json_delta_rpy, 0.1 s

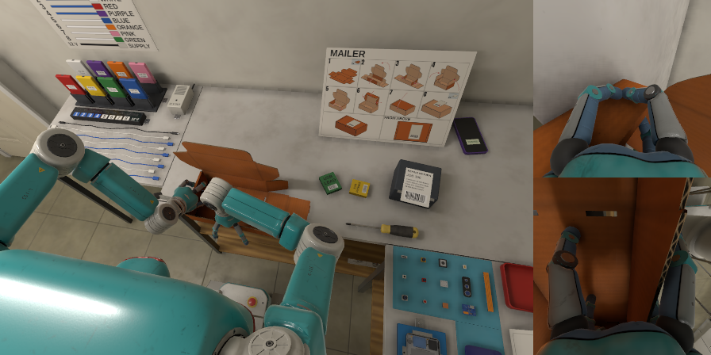R 362 -44 773, -2 0 -100, -68 74 1, 126, tips 0 -74 123, 73 0 123, 0 73 123, -73 0 122. L 459 106 797, 77 -4 -63, 50 66 57, 16, tips 0 8 120, 8 0 119, 0 -21 120, -19 0 121. Base. Camera 93 -316 1653, 44 20 -87, 20 -97 -13

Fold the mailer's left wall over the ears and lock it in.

{"right": {"grip": 0.93, "ring": {"ring_x": 1.0, "ring_y": 0.0, "ring_z": 0.2}}, "left": {"position": {"x": 0.0, "y": 0.3, "z": -2.9}, "rotation": {"roll": 0.3, "pitch": 0.1, "yaw": 0.1}, "grip": 0.11}}
